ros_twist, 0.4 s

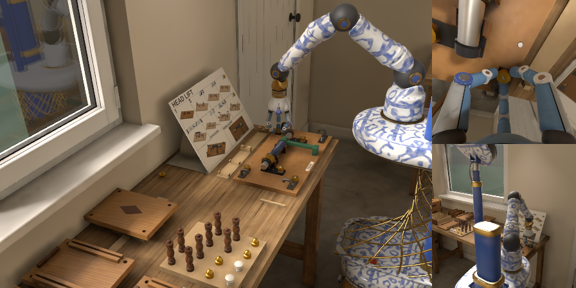R 519 121 41, 0 1 -100, 98 -17 0, 25, tips 0 -21 146, 19 9 146, -17 9 146. Base. Camera -78 1719 893, 43 -77 -47, -88 -47 -5

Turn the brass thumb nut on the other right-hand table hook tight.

twist: {linear: {x: 0.000, y: 0.001, z: 0.007}, angular: {x: 0.00, y: -0.01, z: 1.35}}
gripper: {position: 0.024}
thumb: {thumb_x: 0.000, thumb_y: 0.000, thumb_z: 0.000}
index: {index_x: 0.000, index_y: 0.000, index_z: 0.000}
middle: {middle_x: 0.000, middle_y: 0.000, middle_z: 0.000}
cmd_vel: {linear: {x: 0.000, y: 0.000}, angular: {z: 0.000}}
